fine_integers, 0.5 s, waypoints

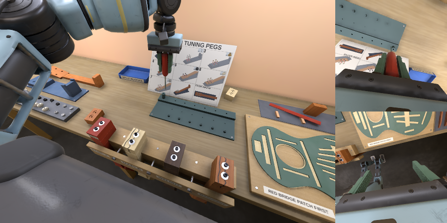R 291 -365 303, 0 0 -100, 0 -100 0, 110. L 610 191 200, -1 0 -100, -9 100 0, 26. Base. Head 20 48. Camera 189 27 447, 63 23 -74, 34 -94 0
29121,-36518,30266,31411,10,50,11000,61003,19070,20027,1362,-31240,-43,2625,0,0,0,3497,8391

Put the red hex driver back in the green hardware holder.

29106,-36518,30228,31413,13,36,11000,63338,21074,16982,-78,-31304,-93,2,-15,15,0,3486,8389
